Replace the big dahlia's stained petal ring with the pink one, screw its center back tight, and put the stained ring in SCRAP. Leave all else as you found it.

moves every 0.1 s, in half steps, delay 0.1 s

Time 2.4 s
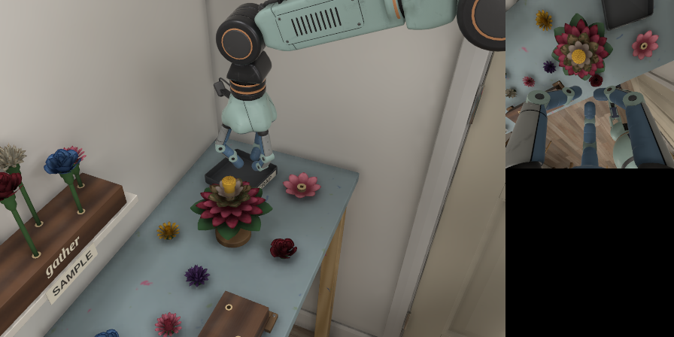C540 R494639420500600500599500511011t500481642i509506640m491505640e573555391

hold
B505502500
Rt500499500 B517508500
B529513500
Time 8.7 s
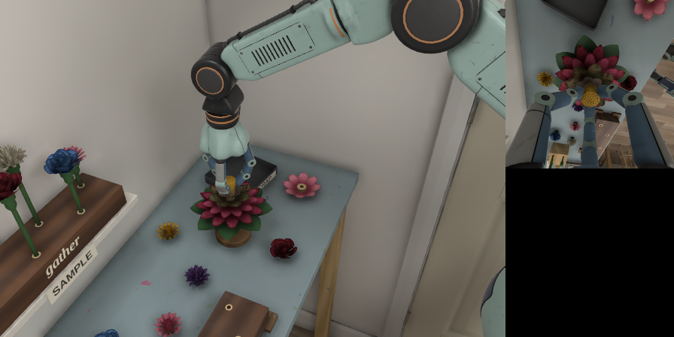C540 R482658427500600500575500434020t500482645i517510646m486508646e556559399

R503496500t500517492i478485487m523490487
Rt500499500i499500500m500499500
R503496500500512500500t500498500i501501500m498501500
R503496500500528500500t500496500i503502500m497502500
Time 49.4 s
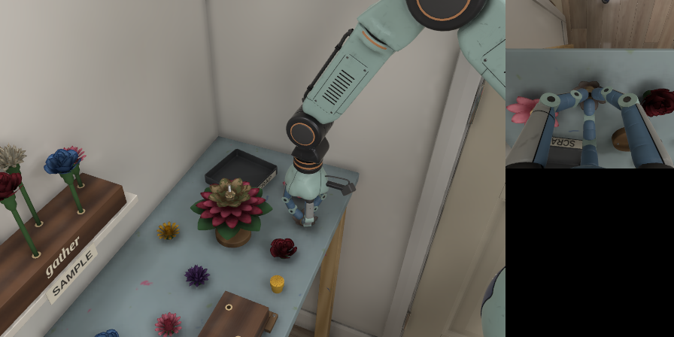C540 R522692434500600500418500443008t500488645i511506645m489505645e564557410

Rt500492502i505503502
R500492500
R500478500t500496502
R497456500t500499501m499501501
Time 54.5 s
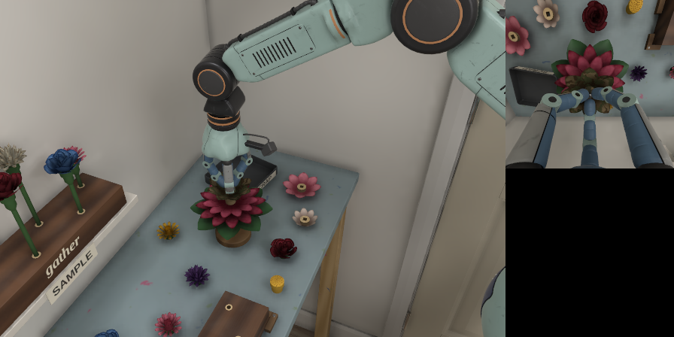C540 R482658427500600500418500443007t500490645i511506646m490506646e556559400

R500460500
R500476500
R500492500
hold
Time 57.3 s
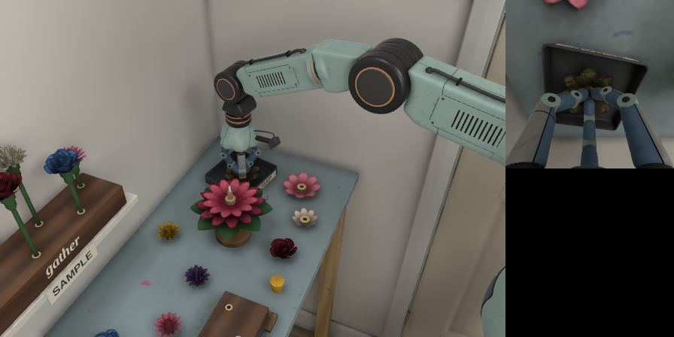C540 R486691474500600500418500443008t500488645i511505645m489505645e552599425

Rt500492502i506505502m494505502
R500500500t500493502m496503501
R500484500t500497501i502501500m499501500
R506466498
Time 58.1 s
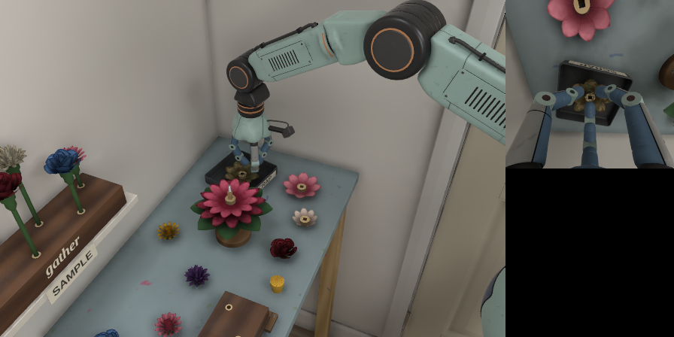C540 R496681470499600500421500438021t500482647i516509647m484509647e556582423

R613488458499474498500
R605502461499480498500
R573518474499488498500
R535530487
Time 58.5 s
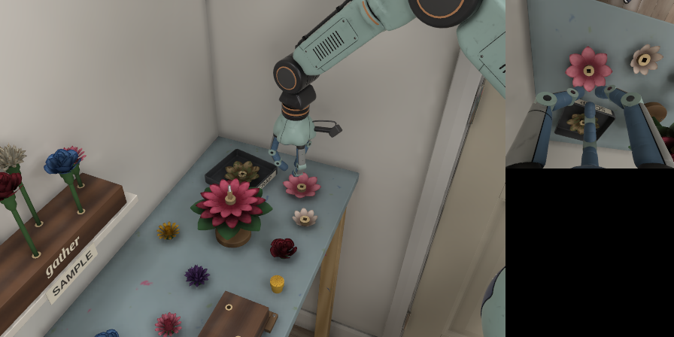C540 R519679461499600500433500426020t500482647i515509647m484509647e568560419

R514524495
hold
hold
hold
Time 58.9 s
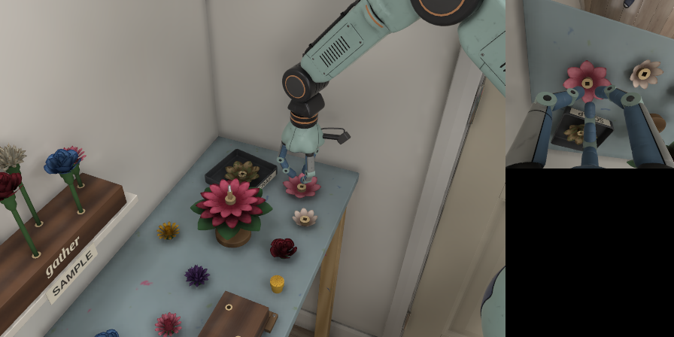C540 R522683460500600500434500425020t500482647i515509647m484509647e569559420

hold
R504518505
R506534508
R505540506
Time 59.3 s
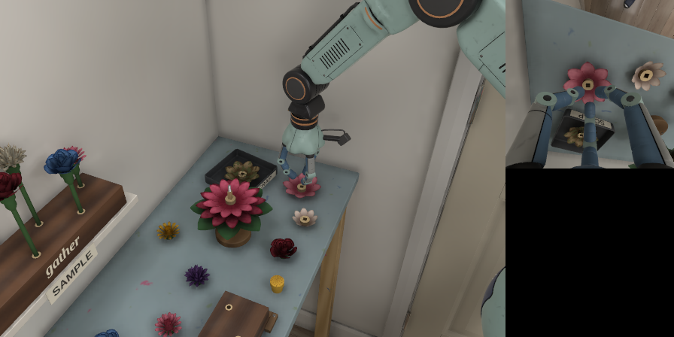C540 R523685461500600500434500425020t500482647i515509647m484509647e569560420

R502536503
R500522500
R500512500
hold
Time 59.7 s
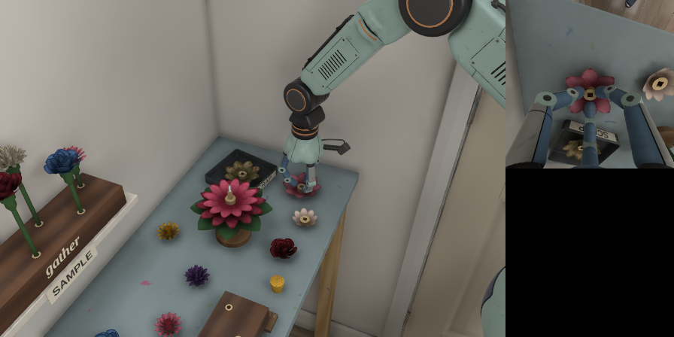C540 R523692462500600500434500425020t500482647i515509647m484509647e567565423

hold
hold
hold
hold
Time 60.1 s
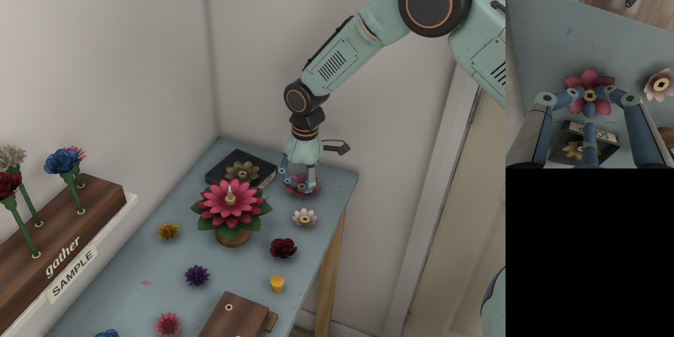C540 R523692462500600500434500425020t500482647i515509647m484509647e567565423

R499500498t500505500i495497500m504497500
R497502500
Rt500505500i495497500m504497500
Rt500502499i498499499m501499499
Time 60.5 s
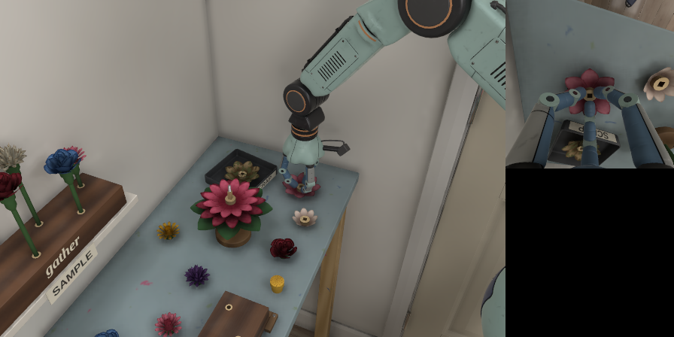C540 R523692462500600500434500425014t500485647i513508648m487508647e567565423

Rt500506497i491495495m507496496
hold
Rt500506497m507496497
Rt500504498i493496496m507497497
Rt500505498i492495496m508496496
Rt500506498i490495495m509495496
Rt500507497i489494494m510495495
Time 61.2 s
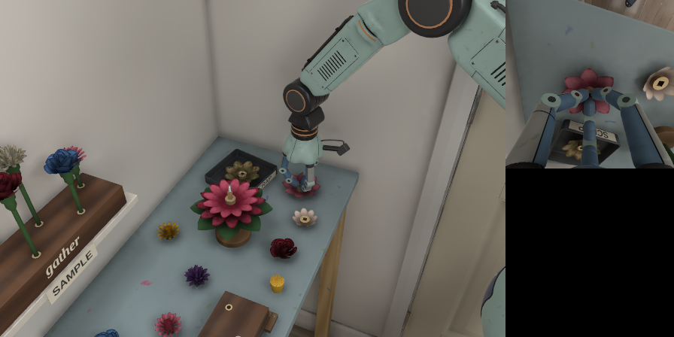C540 R523692462500600500434500425007t500489645i510506646m489506646e567565423

Ri488494493m511494494
R500500500t500508496i487493493m512494493
R500494500t500509495i486492491m513493492
R500482500t500510495i485492491m514492492
R500470500t500509495i486492491m513493492
R496448498
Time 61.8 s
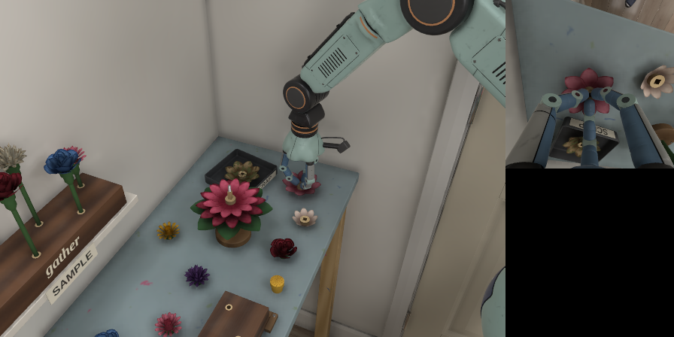C540 R523689462500600500434500425007t500490646i510505646m489506646e568564422

R491426491499502498500
R478410479499506498500
R462402468500510500500t500510495i485492491m514493492
R447410457500512500500t500511494i483491489m516491490
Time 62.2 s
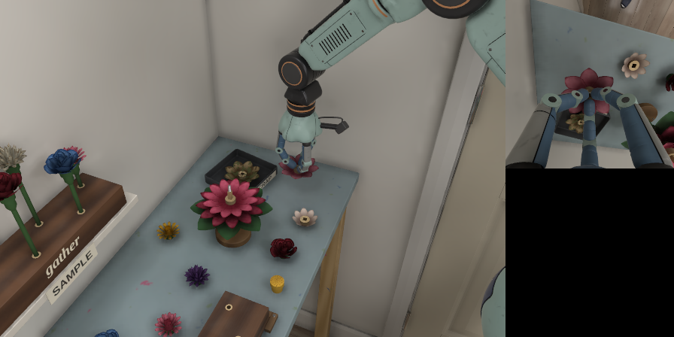C540 R518670458500600500431500428007t500490646i510505646m489506646e571553415

R437420447500514500500t500513493i482490488m518490489
R427432440500516500500t500514492i481489487m519490488
R422444433500516500500t500512494i483491489m516492490
R418458431499514498500t500513493i482490488m518490489
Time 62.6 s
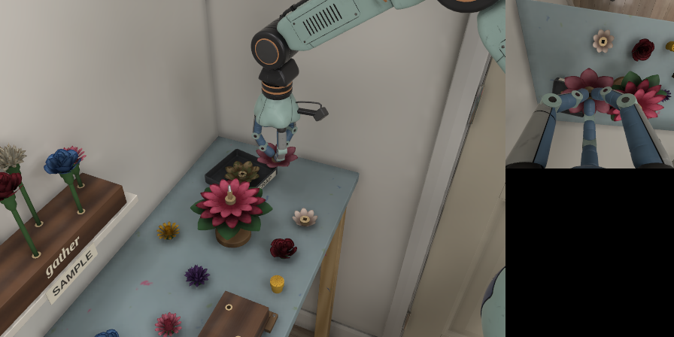C540 R505655447500600501424500435007t500490646i510505646m489506646e570550408

R418470431497514500500t500511494i483491489m516491490
R419486433498512501500t500510495i485492491m514493492
R428500438498508501500t500509495i486492492m513493492
R450514458500504500500
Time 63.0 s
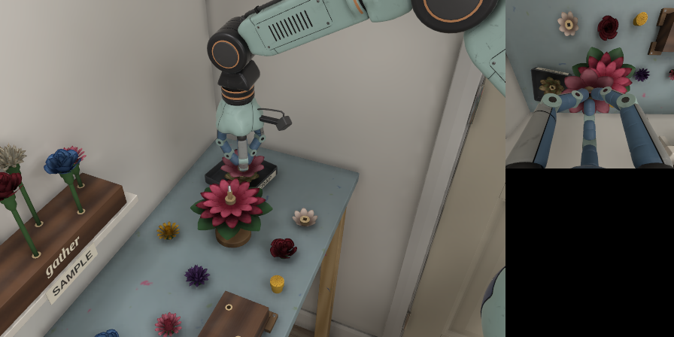C540 R487650432501600500418501443007t500490646i510505646m489506646e562553401

R471522477
R489516491
R499506498500500503500
hold
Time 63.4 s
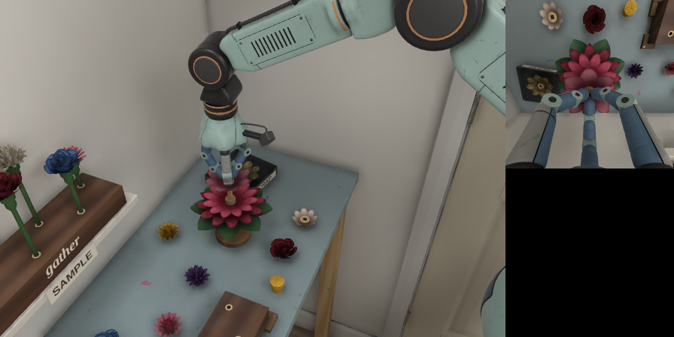C540 R482653427501600500417501444007t500489646i510505646m489506646e557558399

hold
R500502500
R502504499498498501500
R502510499
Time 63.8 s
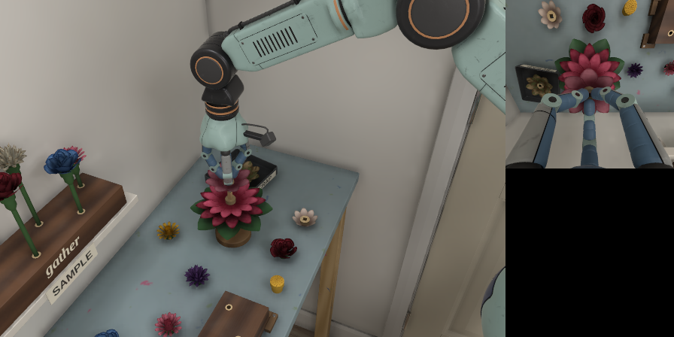C540 R482654427500600500417500444007t500489646i510505646m489506646e557557399

R500516500
R500520500
R500520500
R500518500
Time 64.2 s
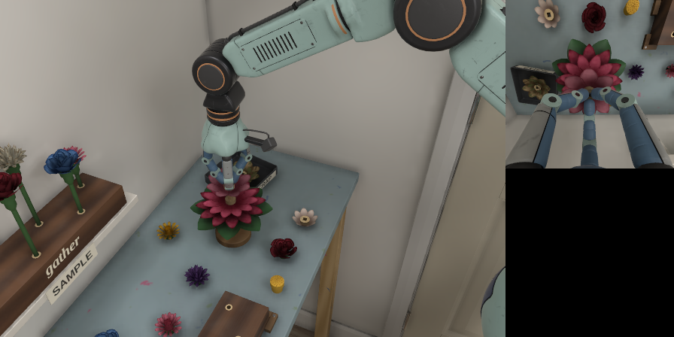C540 R482657427500600499418499443007t500489646i510505646m489506646e557558400

R500516500
R500516500
R500516500
R500518500
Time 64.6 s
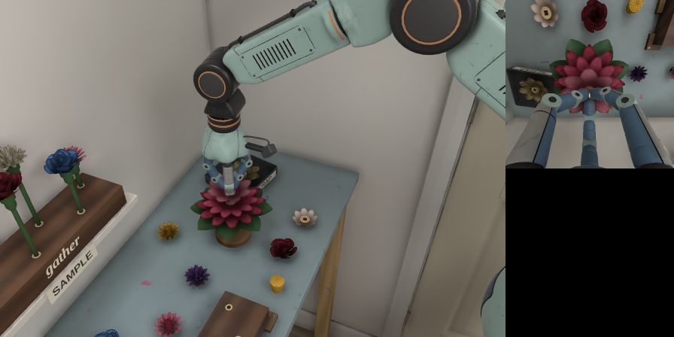C540 R482661427500600499418499443007t500489646i510505646m489505646e556560400

R500516500
R500510500
hold
Rt500511494i484492490m515492491
Rt500512493i483490488m517491489
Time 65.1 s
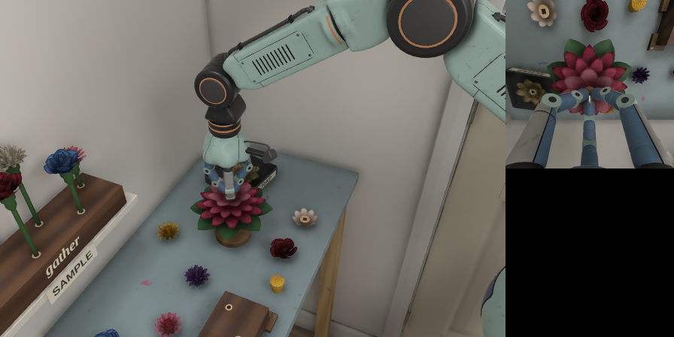C540 R482663427499600499418499443007t500489646i510505646m489506646e555561400

Rt500513493i482490488
Rt500508495i487493491m513493492
Rt500500499i497499497m503499498
Rt500494501i504503500m497503500
Rt500493502i505504501m496504501
Rt500492502i506504501m495504501
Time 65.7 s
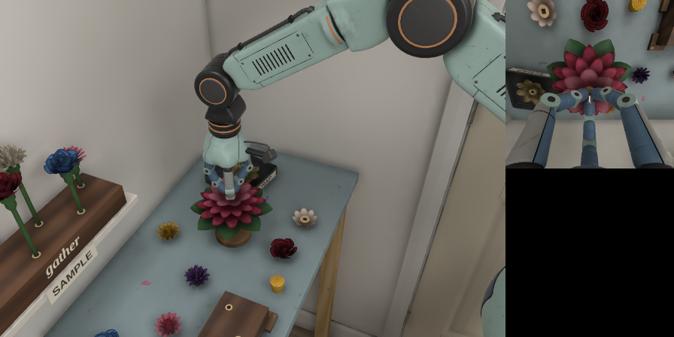C540 R482663427499600499418499443008t500488645i510506646m489506646e555561400

Rt500497501i504502501m497502501
Ri501501500
R500496500
R500486500t500501499
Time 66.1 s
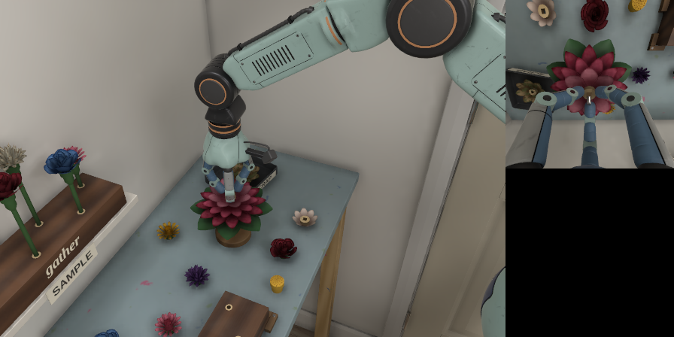C540 R482664427500600499418499443020t500482647i515509647m485509647e555561400

R503470500
R517454503
R537450507
R569472514
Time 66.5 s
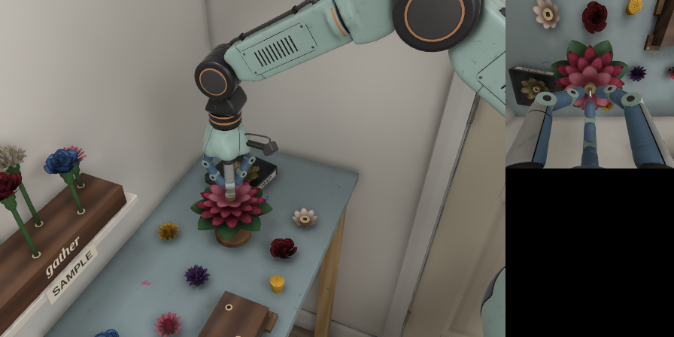C540 R485656427499600500418499443019t500483646i515509647m485509647e560555400

R597504518
R608528520
R603542519500502497500
R593560516
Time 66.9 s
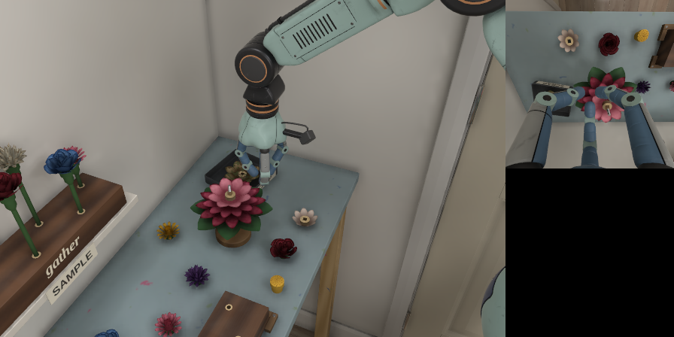C540 R502657431499600499418499443019t500483646i515509647m485509647e569546401

R581572516
R561582513
R539582506
R520566503
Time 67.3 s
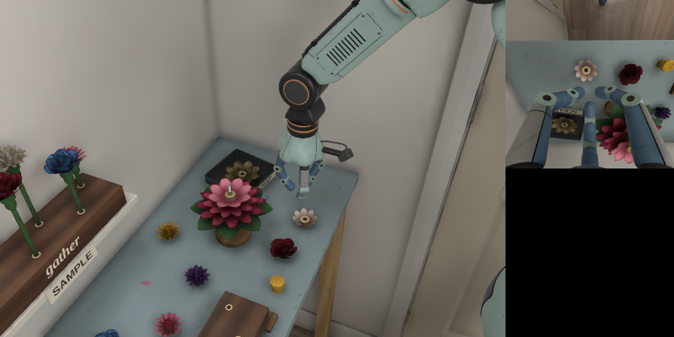C540 R521674434500600499417500444019t500483646i515509647m485509647e571548406

R506544501
R502522499
hold
R500500500
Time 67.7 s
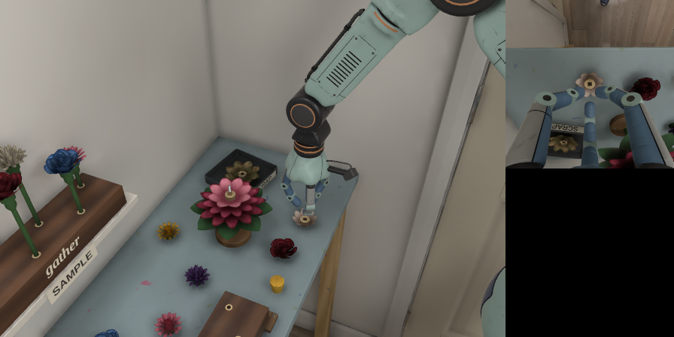C540 R522682434500600500417500444019t500483646i515509647m485509647e569551408

hold
hold
hold
R500520500500492500500
R501538502500486500500
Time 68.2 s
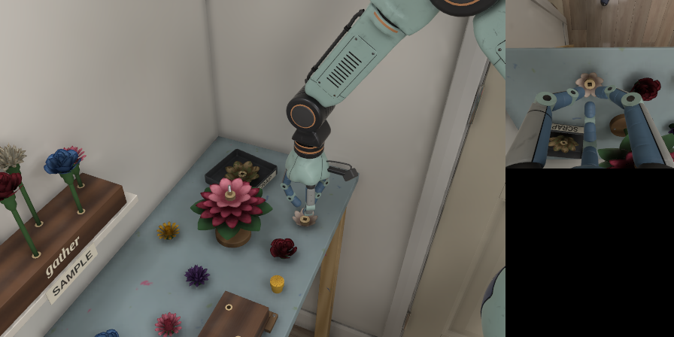C540 R522683434500600500418500443019t500483646i515509647m485509647e569551408

R500540503500490500500
R498532501500496500500
R500520500
R500510500
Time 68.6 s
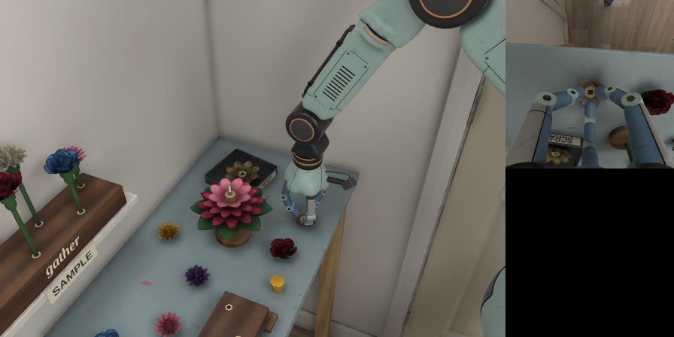C540 R522691435500600500421500438019t500483646i515509647m485509647e565556410

hold
hold
Rt500499501
Ri501499500
Rm499500500
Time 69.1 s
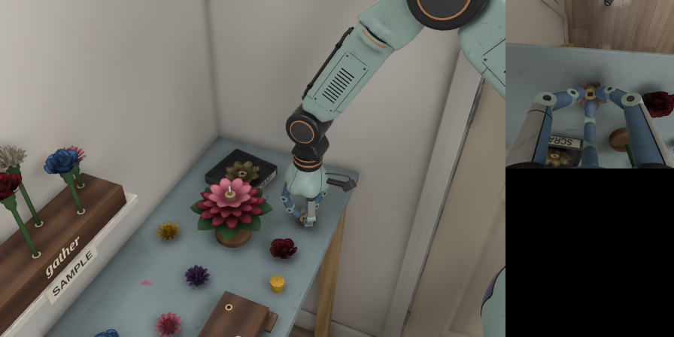C540 R522691435500600500421500438018t500483646i515509646m485509646e565557411

hold
hold
R500504500500498500500t500505500i496498500m503498500
R502508499
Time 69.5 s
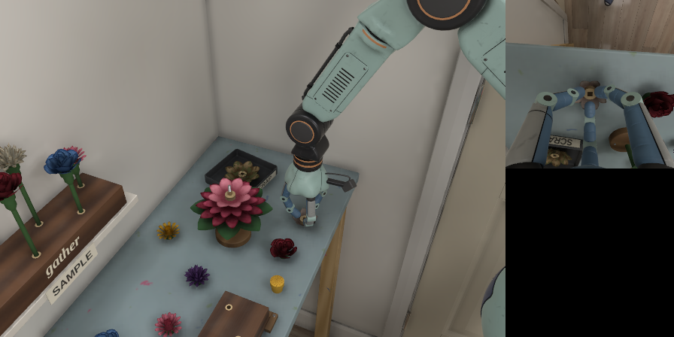C540 R522691435500600500421500438018t500483647i515508646m485509646e565557411

Rt500505500m503498500
Rt500501500i500501500m499500500
Rt500505497i493496496m506496496
hold
Rt500505498i493496497m507496497
Rt500504498i493496497m507497497
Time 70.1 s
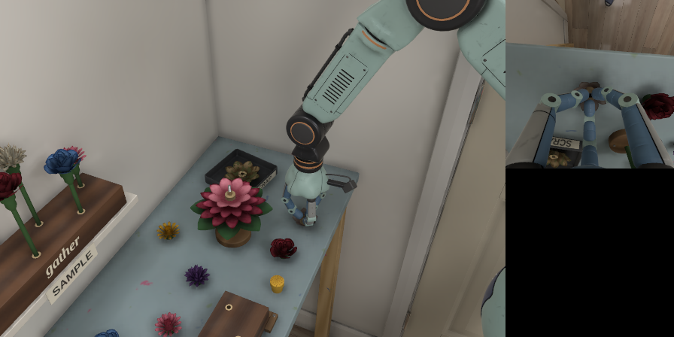C540 R523692435500600500422500438007t500490645i511506645m489506645e564557411

Rt500505498i492496496m508496497
Ri491495496m509495496
Rt500507497i490495495m510495495
Ri489494494m511494494
R500500500t500509496i488494493m512494493
R500494500t500509495i487493492m513493492
R500482500t500510495i486493492m514493492
R498466501t500511494i485492491m515492491
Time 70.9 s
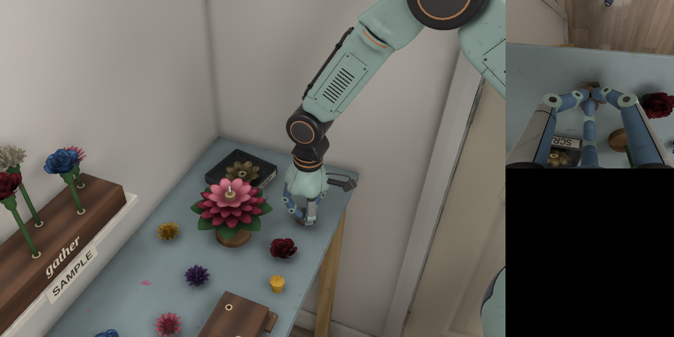C540 R523691435500600500422500438007t500490646i511506646m489506645e565556410

R494444499t500512493i484491490m516491490
R488420497i483491489m517491489
R474404494500502500500
R457396492500504500500
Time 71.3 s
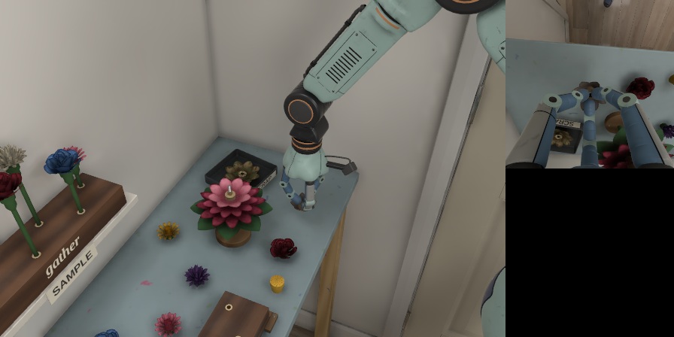C540 R521677434500600500422500438007t500490646i511506646m489506646e569550407

R436404487500506500500
R421416486500506500500
R407434484500506500500
R398446482
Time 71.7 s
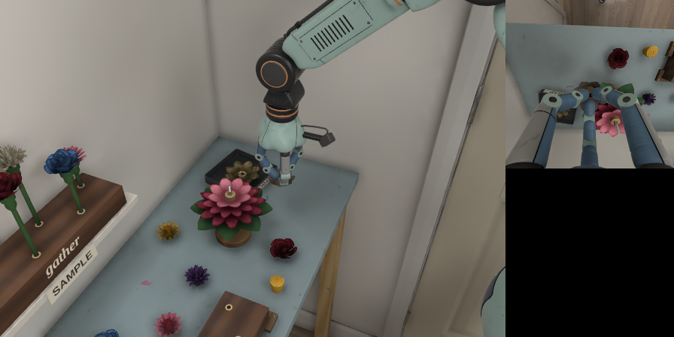C540 R506657432500600500419500441007t500490646i511506646m489506646e571545401

R398468482500504500500
R407486484
R433506486
R463518493
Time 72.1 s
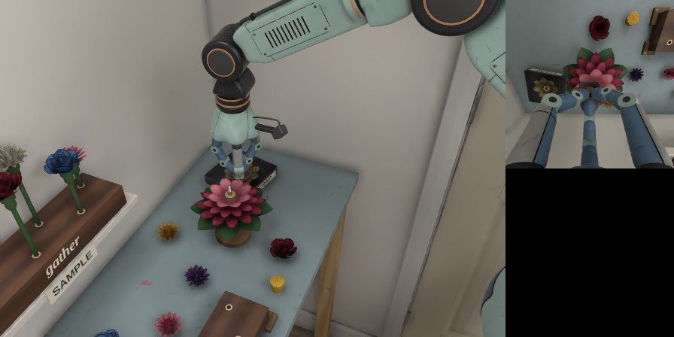C540 R485651428501600500418501443007t500490646i511506646m489506645e561553399

R483514497
hold
R500502500
hold
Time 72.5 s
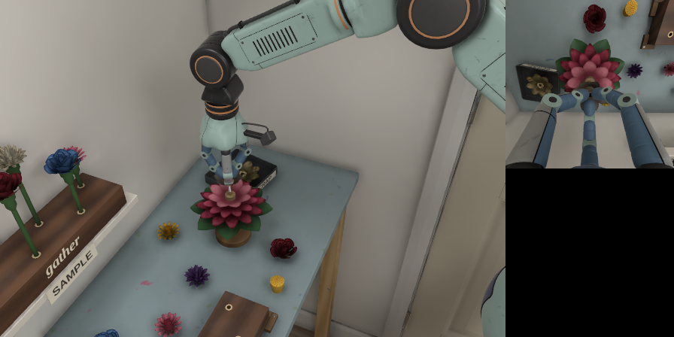C540 R482653427500600500418500443007t500490646i511506646m489506645e557557399

hold
hold
R502502499499502498500
R502506499498502497500
R500512500
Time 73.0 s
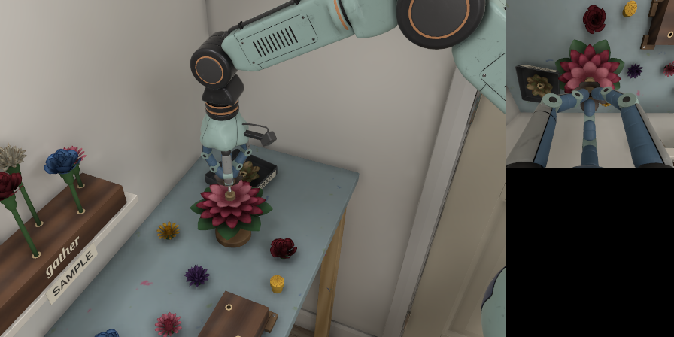C540 R482654427501600500418501443007t500490646i511506646m489506645e557557399

R498516501
R500518500
R500520500
R500518500
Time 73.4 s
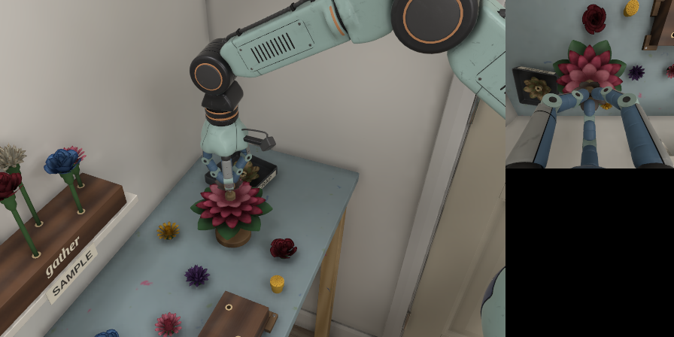C540 R482657427501600499417501444007t500490646i511506646m489506645e556559400

R500516500
R500514500
R500512500
hold
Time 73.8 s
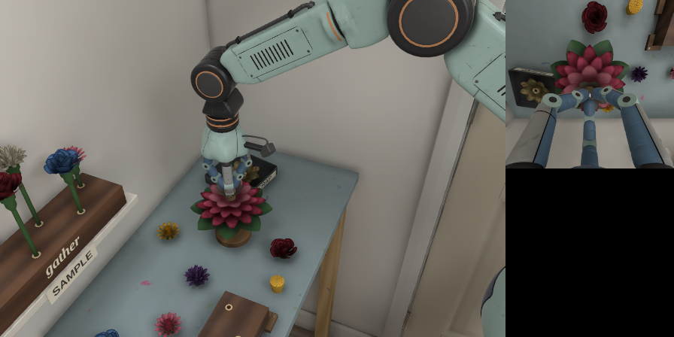C540 R482661427501600499417501444007t500490646i511506646m489506645e555561400

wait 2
Rt500511494i484492490m515492491
Rt500504497i492496495m508496495
Rt500496500i501501500m499501500
Rt500493501i504503501m496503501
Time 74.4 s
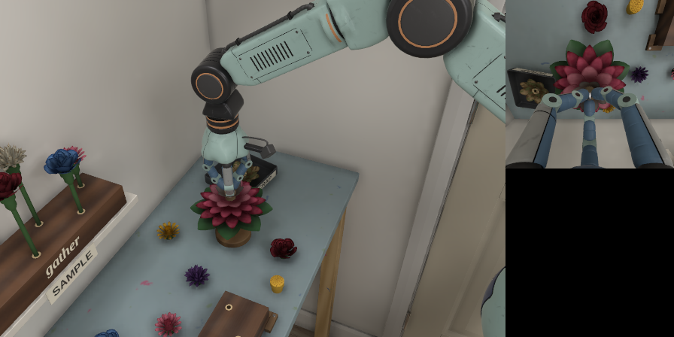C540 R482661427501600499417501444007t500490645i511505646m489506645e555561400

Rt500492501i505504501m495504501
Rt500495501
R500492500m498501501
R500480500t500499501m499501501
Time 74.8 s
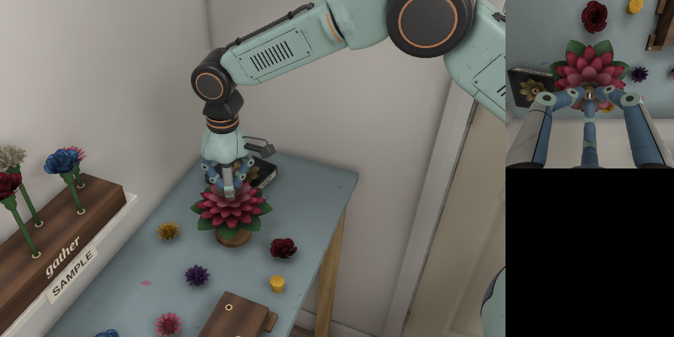C540 R482660427501600499417501444019t500483646i515509646m485509646e555561400

R508468487
R521462468
R537472441500496500500
R549496420500490500500
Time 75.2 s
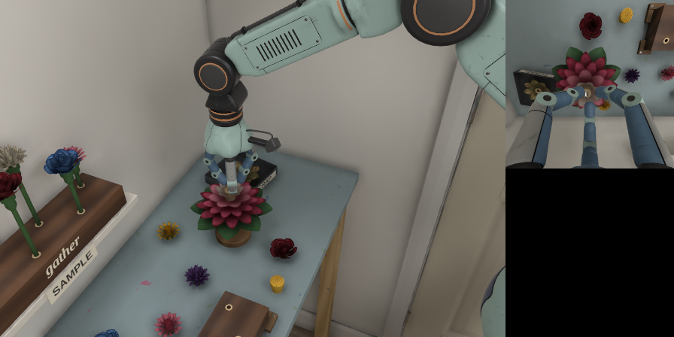C540 R485654422501600500418501443020t500482647i515509646m484509647e558556398

R554520411500486500500
R555538409500486500500
R551552414500486500500
R548566423500486500500
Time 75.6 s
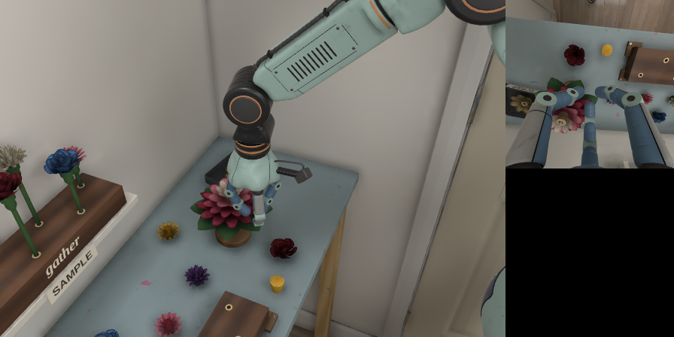C540 R497660403501600500424501435020t500482647i515509646m484509647e565546390

R537576439498488501500
R526582457
R517576475
R507556490500498500500
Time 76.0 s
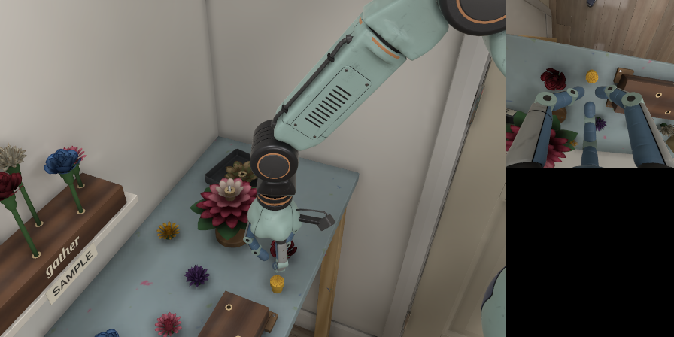C540 R504676391500600500428500431020t500482647i515509646m484509647e562547386

R502532496
R502512499
R500502500
hold
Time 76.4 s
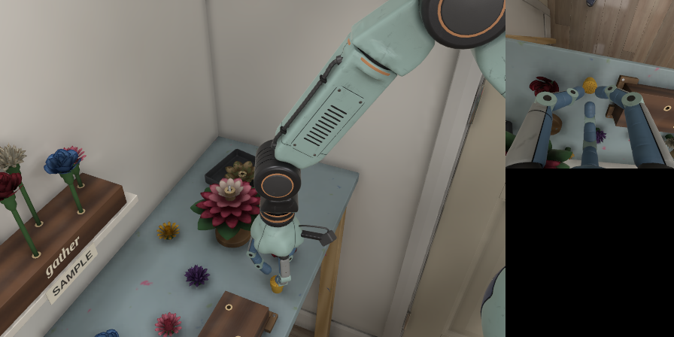C540 R505682390500600500429500430020t500482647i515509646m484509647e558551386

hold
R500500500
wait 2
Rt500491500i508504500m492504500
R500504500
R500520500
R500536500
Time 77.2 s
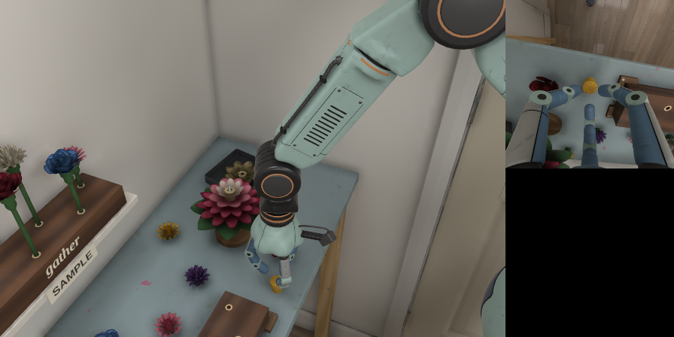C540 R505684390500600500429500430035t500474647i522513646m478513647e557552386

R500538500
R500534500
R500522500
hold
